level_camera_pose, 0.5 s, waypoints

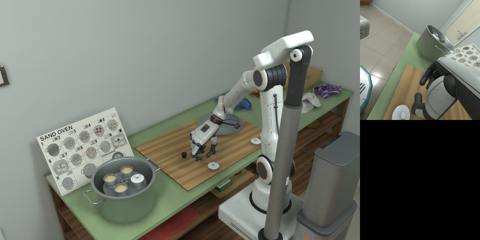R 94 1022 1327, -2 100 0, -86 -2 -51, 14, tips 25 42 154, 24 91 156, 9 62 105, -14 57 94, -31 55 85. Base. Camera 1110, -1 51 86, 100 2 0
R523755582498600500414498449014t500500500i500500500m500500500r500500500l500500500 B500500500

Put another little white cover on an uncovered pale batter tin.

R536763591500600501414500449014m499499500
